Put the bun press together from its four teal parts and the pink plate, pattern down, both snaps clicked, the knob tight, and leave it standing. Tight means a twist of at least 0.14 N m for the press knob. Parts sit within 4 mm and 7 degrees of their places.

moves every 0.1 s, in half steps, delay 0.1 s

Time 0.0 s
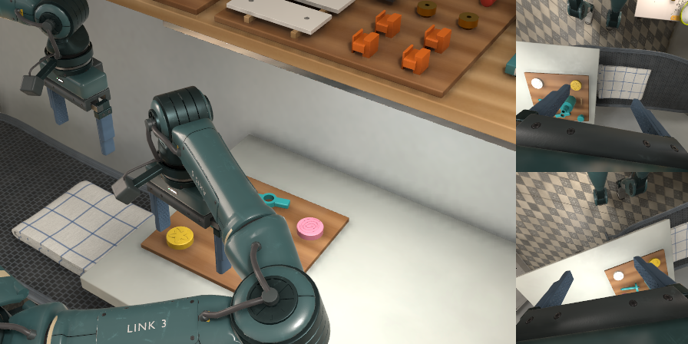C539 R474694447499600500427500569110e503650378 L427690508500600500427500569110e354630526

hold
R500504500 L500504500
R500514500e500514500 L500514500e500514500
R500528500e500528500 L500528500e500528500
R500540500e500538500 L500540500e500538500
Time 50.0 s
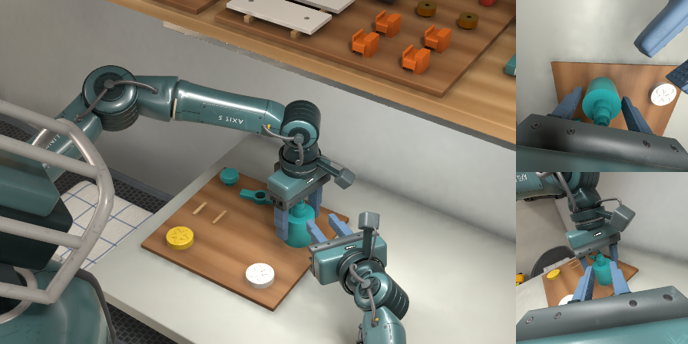C539 R521725494467517593594500534028e532721368 L513741510500600500430500429071e439677514

L501462502500492500500
L497430508500486500472
L475432537500476500500
L452458574500466500500
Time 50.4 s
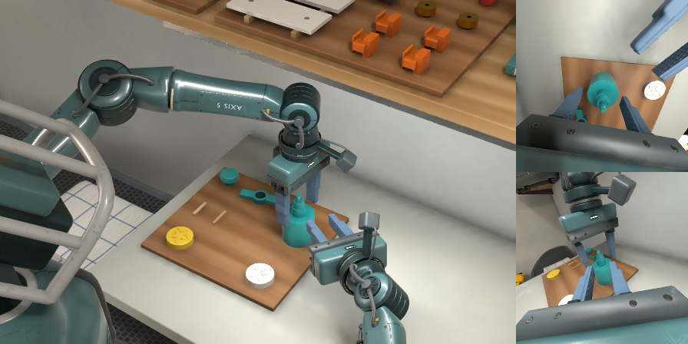C539 R521725493467517593594500534028e532721368 L513732511500600500435500424063e438673513

L436490598500462500500
L434512599500464500500
L449528577500470500500e455506533
L468536551500476500500
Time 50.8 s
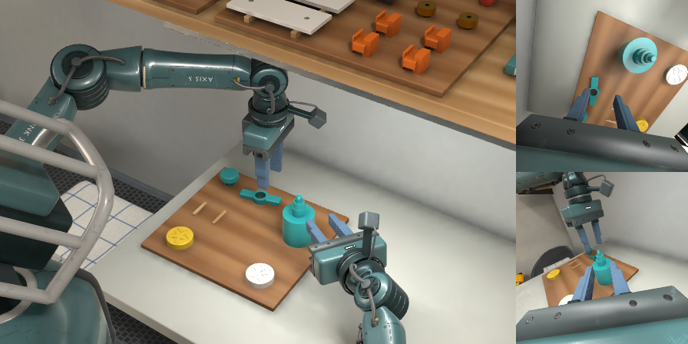C539 R521725494467517593594500534028e532721368 L500730531500600500458500409043e426672522

L485532522
L494524507501496502500
L500512500
hold
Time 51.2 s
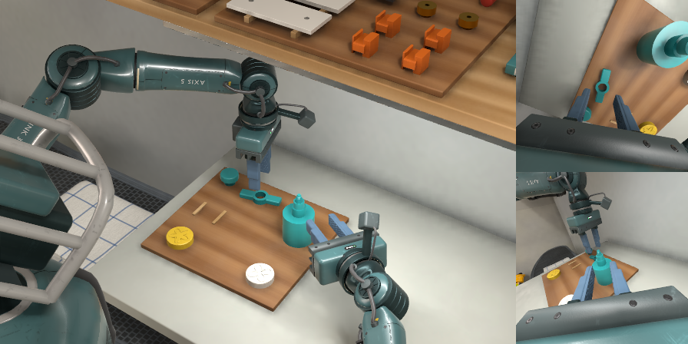C539 R521725494467517593594500534028e532721368 L497736536500600500466500406043e422673525

L500500500
hold
L500500500
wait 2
L500520500
L499540498
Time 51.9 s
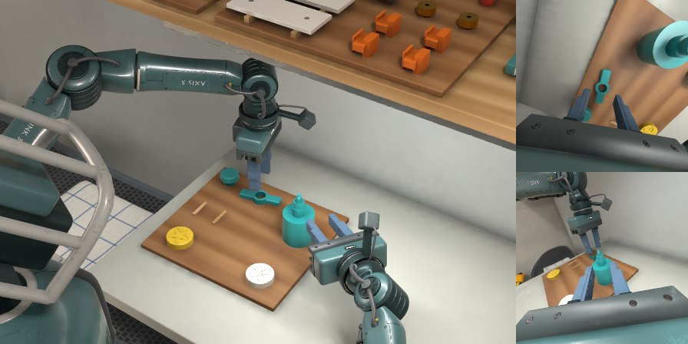C539 R521725494467517593594500534028e532721368 L497737536500600500466500406043e423674525

L499548498
L499540498500500500497
L500530500
L500520500499500498460
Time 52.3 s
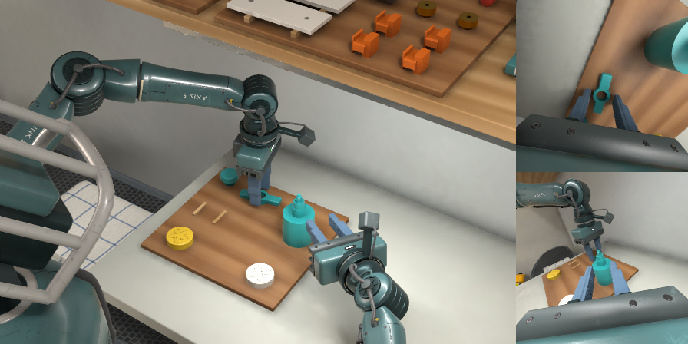C539 R521725494467517593594500534028e532721368 L497746535500600500466500406040e423677526

L500510500
L500502500500500500500
hold
L500496500500502500500
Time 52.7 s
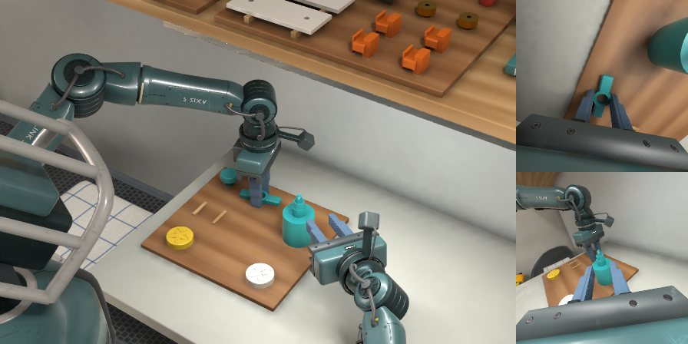C539 R521725494467517593594500534028e532721368 L497748535500600500466500406029e423678527

L502472499500508500500
L506440493500516500500
L516418476500528500500
L526414460500536500500e520464471
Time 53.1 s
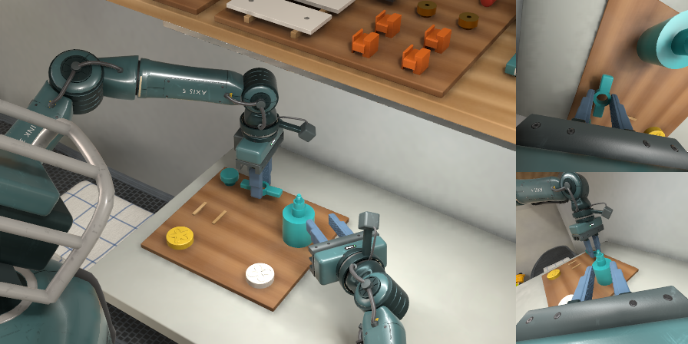C539 R521725494467517593594500534028e532721368 L497739534500600500457500409029e423676526

L534418448500540500500e532464464
L541422440500540500500
L546438432500540500500
L548458426500538500500
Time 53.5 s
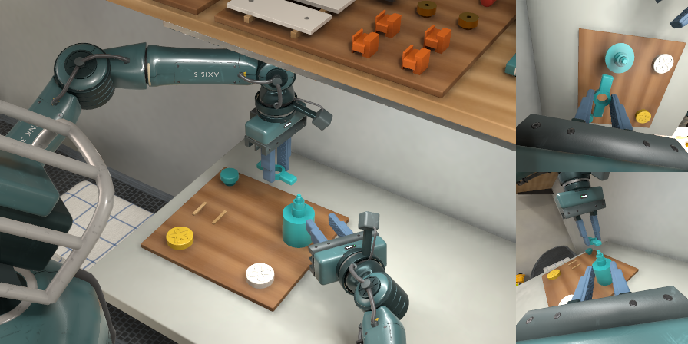C539 R521725494467517593594500534028e532721368 L505722522500600500433500426029e429669519

L544480435500532500500
L533498451500524500500
L517512475500514500500
L504516494
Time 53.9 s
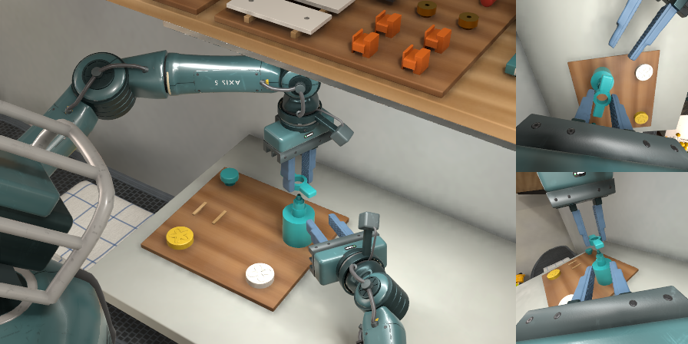C539 R521725494467517593594500534028e532721368 L513719510500600500418500442029e438669511

L498510501
hold
L500500500
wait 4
L501508502487500490500
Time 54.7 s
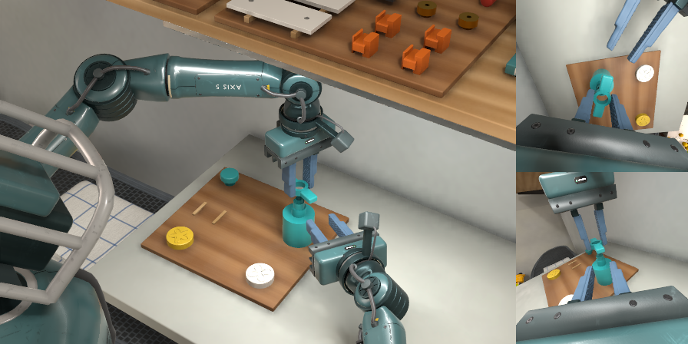C539 R521725494467517593594500534028e532721368 L513721509500600500418500443029e438669511

L499516503474500481500
L497520503465500476500
L499520503465500476500
L499516503478500485500
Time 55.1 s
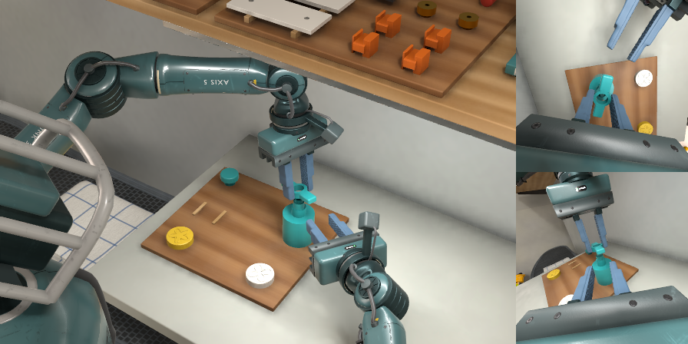C539 R521725494467517593594500534028e532721368 L513723510509599488418500443029e432673519

L500512500491500495500
L501508497
L500506500
L498506501
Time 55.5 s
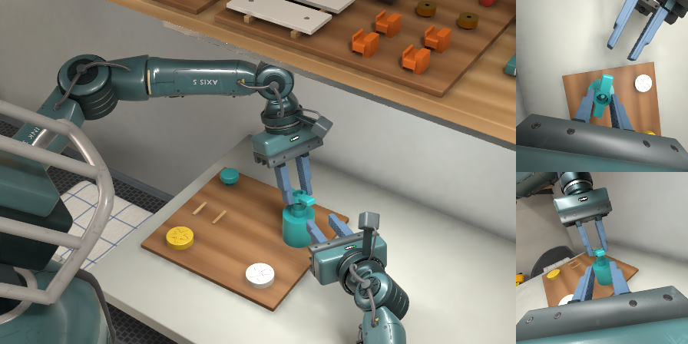C539 R521725494467517593594500534028e532721368 L513726510518595474418500443029e428677523

hold
L502502499
hold
L503502497
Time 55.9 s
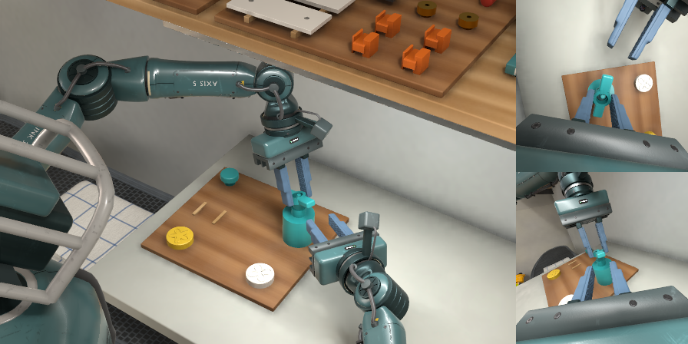C539 R521725494467517593594500534028e532721368 L513727510518595475418500443029e428677523

hold
L501500497505500502500
L501500497510500507500
L501502497516500511500
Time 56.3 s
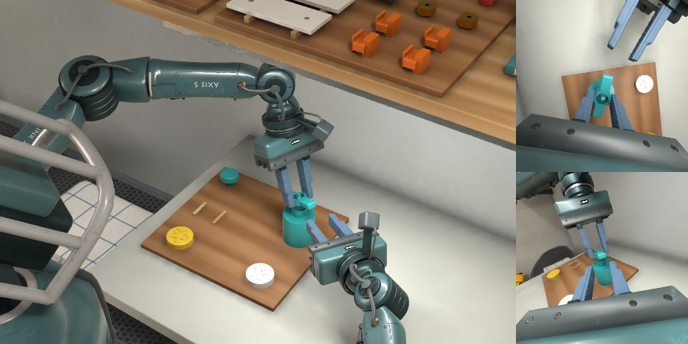C539 R521725494467517593594500534028e532721368 L513727510517595476418500443029e429677523

L502502499519500513500
L500502500522500515500e528478468
L499504503522500515500
L499504503519500513500
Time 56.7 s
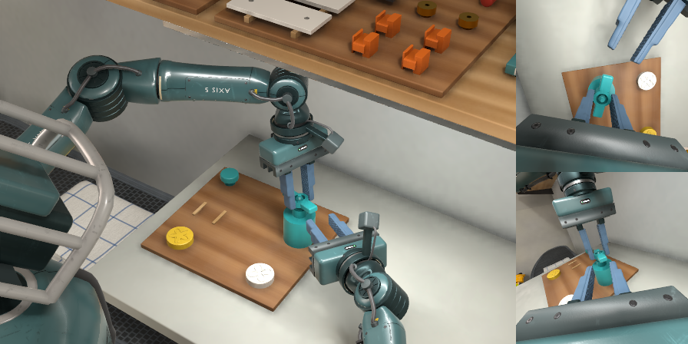C539 R521725494467517593594500534028e532721368 L514728509508599489418500443029e434674517

L499506503516500511500
L499502503510500507500
hold
L500500500
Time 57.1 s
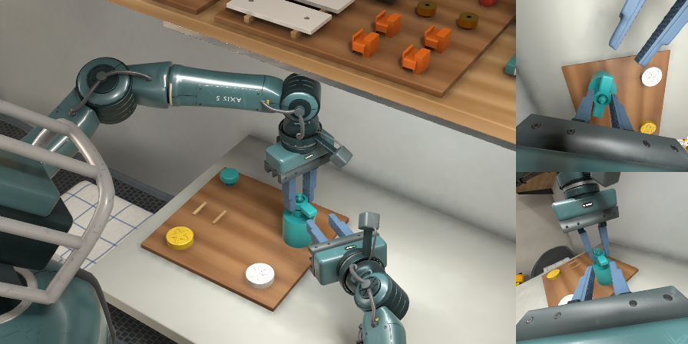C539 R521726494467517593594500534028e532721368 L513728510500600500418500443029e438672513

hold
hold
L499506498
L500514500
L500520500
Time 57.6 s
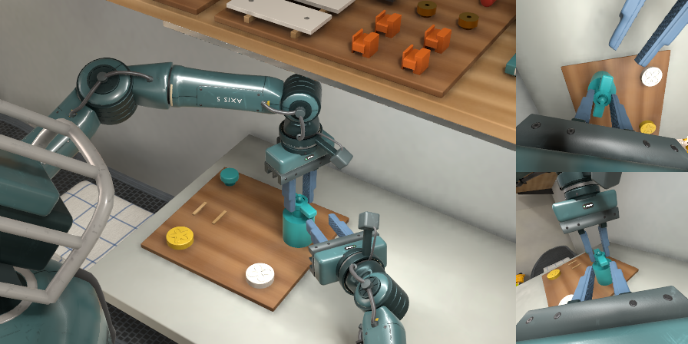C539 R521725494467517593594500534028e532721368 L513729510500600500418500443029e438672513

L500524500
L500534500
L498544501
L498546501
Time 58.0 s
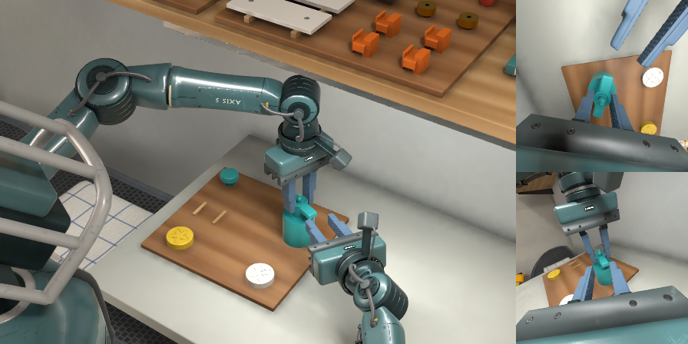C539 R521725493467517593594500534028e532721368 L513730510501600501418501443029e438673513

R503504503500500500500 L498540501
L498524501
L498508501
L498498501
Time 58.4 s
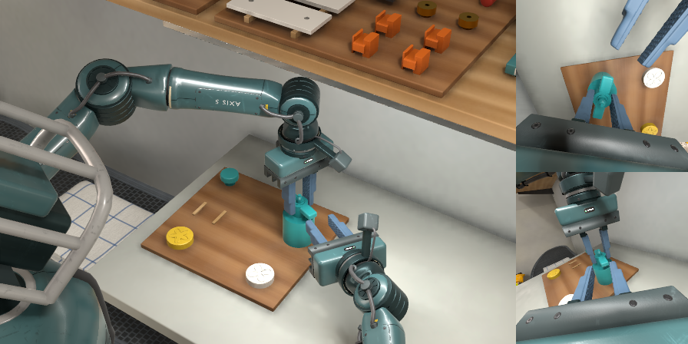C539 R521726493467517593594500534028e532722368 L513731510501600500418501443029e438673513

L500490500
L500488500
hold
R500500500 L500498500
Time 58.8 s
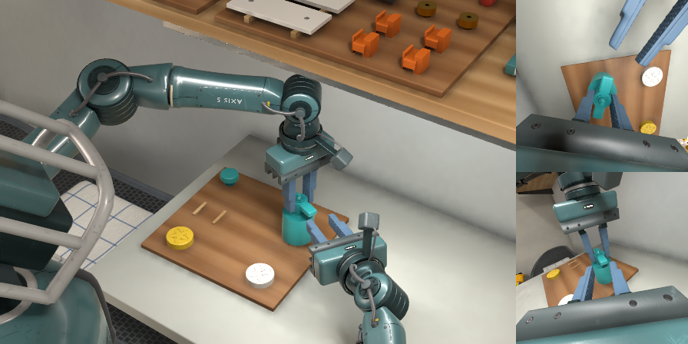C539 R521726494467517593594500534028e532721368 L513729510500600500418500443029e438673513

L500498500
hold
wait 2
L500506500
L500510500
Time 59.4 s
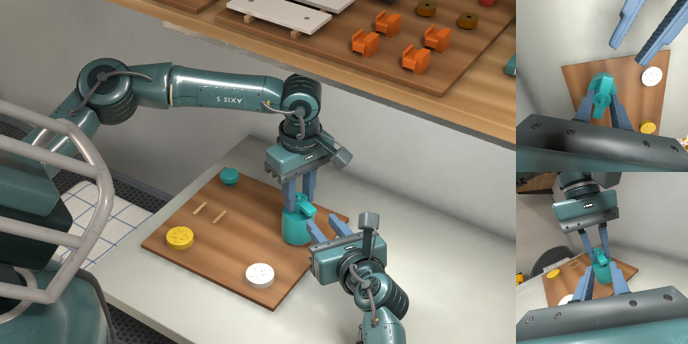C539 R521726494467517593594500534028e532721368 L513729510500600500418500443029e438672513

L500510500
L500506500500500500516
hold
hold
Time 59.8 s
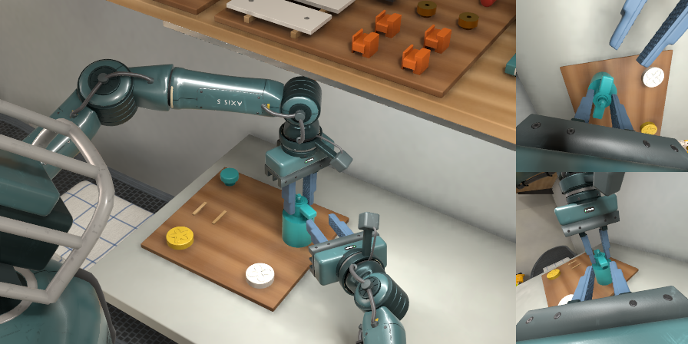C539 R521726494467517593594500534028e532721368 L513730510500600500418500443034e438673513

hold
L500496500
L498464501500496500500
L493436510500488500504
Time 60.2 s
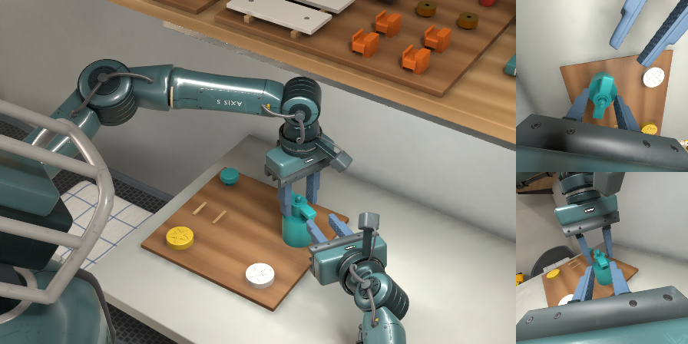C539 R521726494467517593594500534028e532721368 L513730510500600500418500443045e438673513

L468446540500470500500
L442476571500452500500e441476535
L430502585500434500500e432484543
L432514580500420500500e434492540
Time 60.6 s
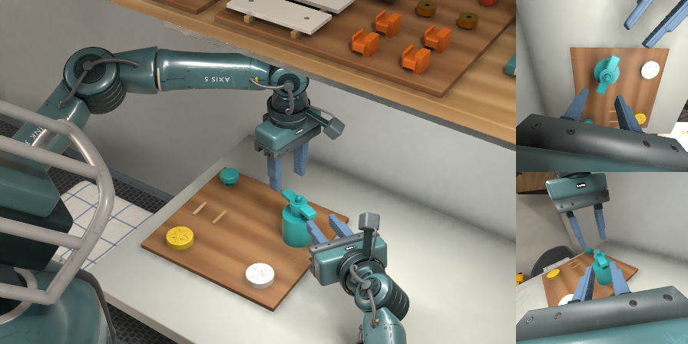C539 R521726494467517593594500534028e532721368 L507720518500600500432500427049e431668516

L437518576500410500500e441496535
L443516569500404500500e450494524
L449516562500402500500e456504524
L452516556500400500500e458512525
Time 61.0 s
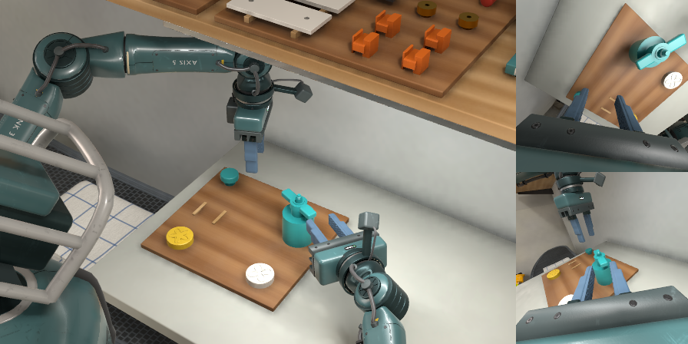C539 R521725494467517593594500534028e532721368 L493724535500600500490500401049e419666523

L457518552500398500500e463518525
L461522546500400500500e470518522
L474526531500414500500e480514513
L488528516501438502500e491516510
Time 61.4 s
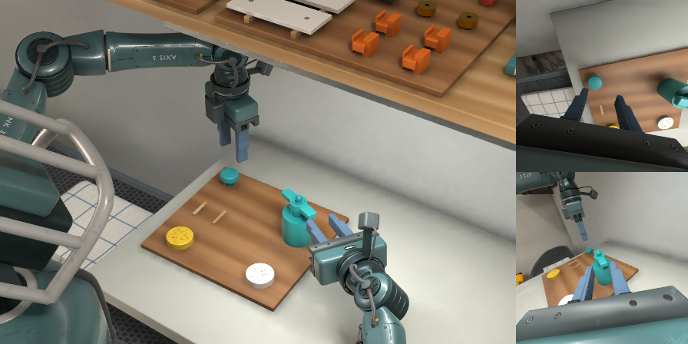C539 R521725494467517593594500534028e532721368 L484727546501600500561500421049e410670529

L495524504501466502500e498518510
L498520501500486500500e497516508
hold
hold
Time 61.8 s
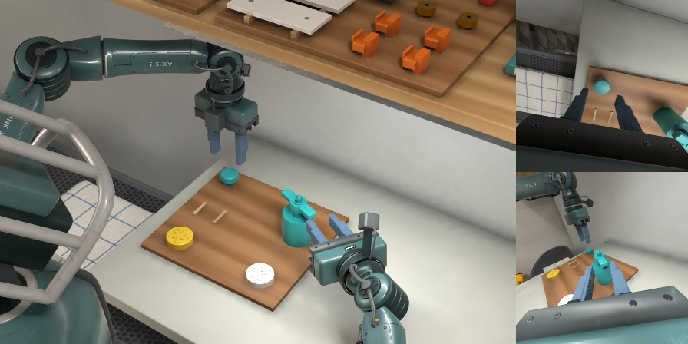C539 R521726494467517593594500534028e532721368 L482733548500600500582500443049e409673531

hold
hold
hold
R488492512 L502522499
R477484523 L502544499
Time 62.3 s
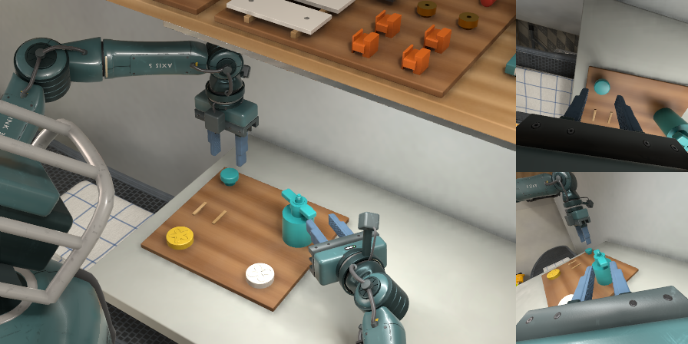C539 R521726494467517593594500534028e532721368 L482733548500600500582500443049e409673531

R479488527 L500552500
R489496520 L500546500500500500496
L500534500
L500522500500500500460
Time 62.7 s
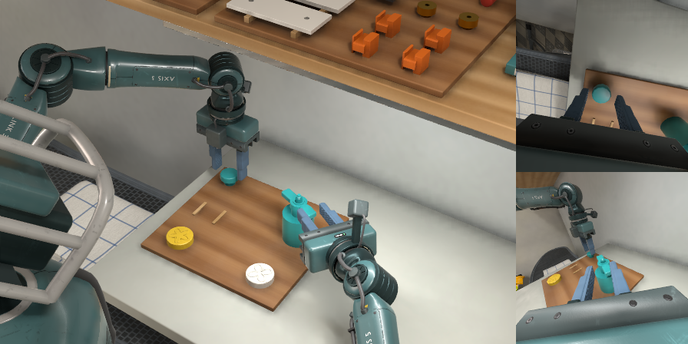C539 R518723498467517593594500534028e532719372 L482743548500600500582500443048e409677532

R500498500 L500510500500500500460
L500504500500500500464
hold
L501500497500496500500
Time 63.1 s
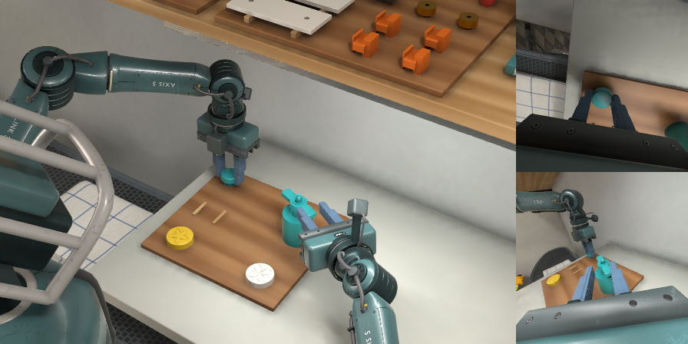C539 R518723498467517593594500534028e532719373 L482745548500600500582500443034e410678532

L509478490500478500500
L520452476500458500500
L537438455500432500500
L551442438500414500500
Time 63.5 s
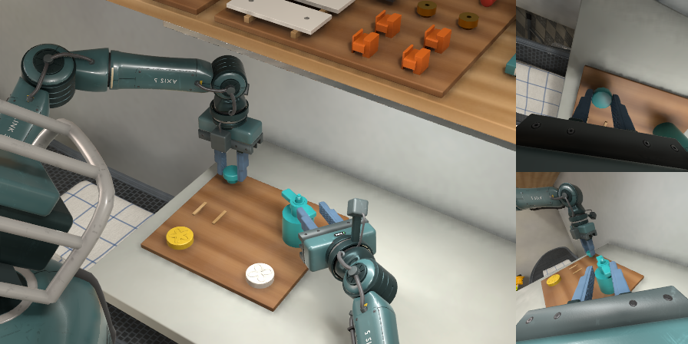C539 R518723499467517593594500534028e532719373 L484740546500600500590500456033e411676531

L557448431500406500500
L561450430500402500500e555460452
L558450429500404500500
L558450429500404500500
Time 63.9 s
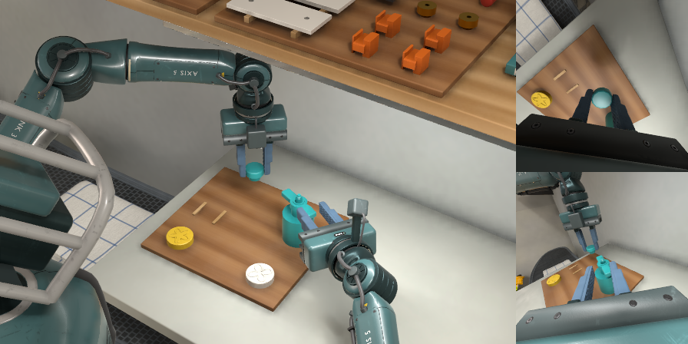C539 R517723499467517593594500534028e532719373 L496729531500600500597500522033e421668523

L559450430500404500500
L558452433500406500500
L549466442499422498500
L537482455499440498500
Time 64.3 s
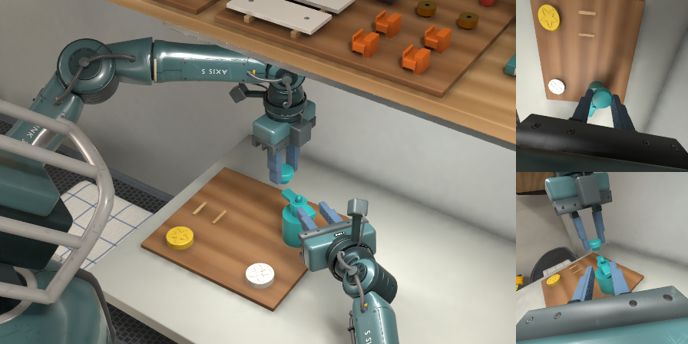C539 R518723499467517593594500534028e532719373 L509718516499600500560500580033e434662510

L520500476500466500500
L508512492500488500500
L500512500
hold
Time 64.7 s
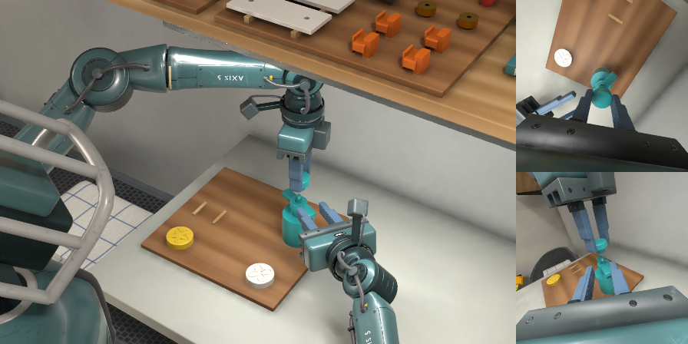C539 R518723499467517593594500534028e532719373 L514717509500600500534500594033e439662505

hold
hold
hold
L500506500
L497512499
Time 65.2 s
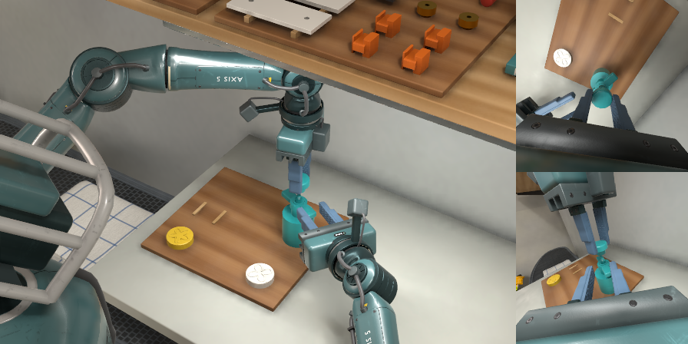C539 R518723499467517593594500534028e532719373 L514718510500600500535500594033e438662505

L497516499
L500516500
L501514502
L500512500500506500500
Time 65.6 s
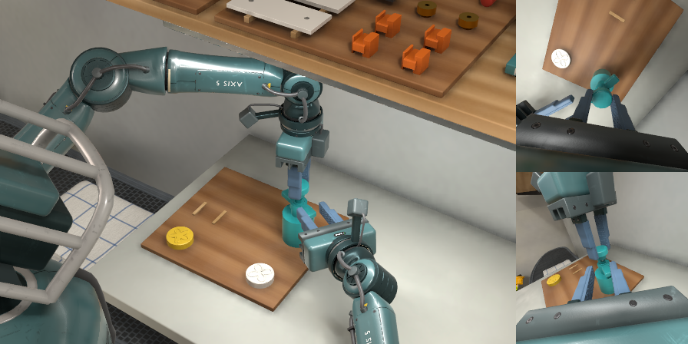C539 R518723499467517593594500534028e532719373 L513721509500600500535500594033e438663506

L500508500500546500500
L500510500500592500500
L500510500500614500500
L499510498501616502500e500512509
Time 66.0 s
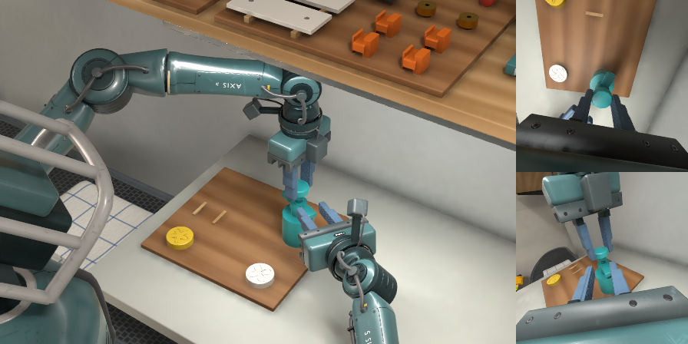C539 R517723498467517593594500534028e532719373 L513721510500600500571500570033e438664507

L500510500501616502500e501512508
L500510500501618502500e500516511
L500510500498618501500e500518511
L500510500498620501500
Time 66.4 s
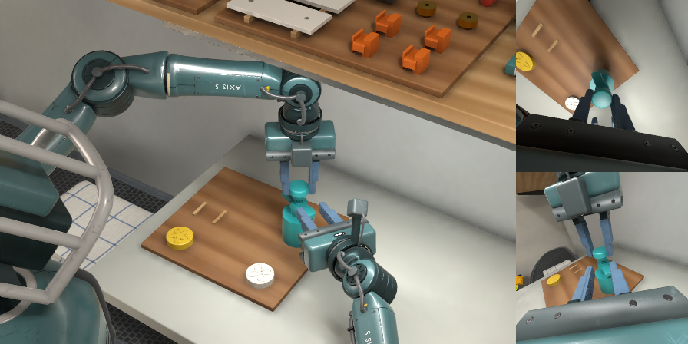C539 R517723498467517593594500534028e532719373 L513721509500600500600500492033e438667509

L499510498500618500500
L499510498500616500500
L500510500499616503500
L502510499499618503500
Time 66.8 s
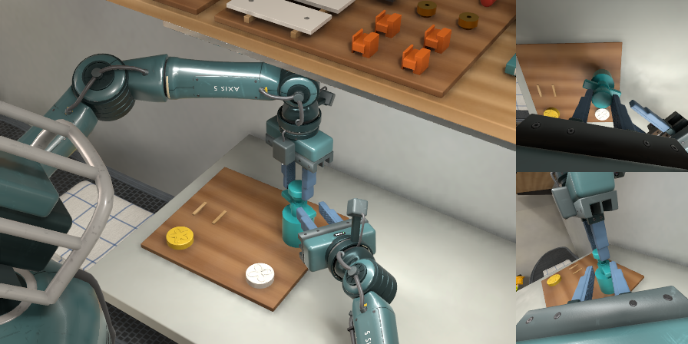C539 R517723498467517593594500534028e532719373 L513721509501600501567500426033e437670512

L499510498498618501500
L499510498498618501500
L500510500498618501500e501510506
L500510500499616503500
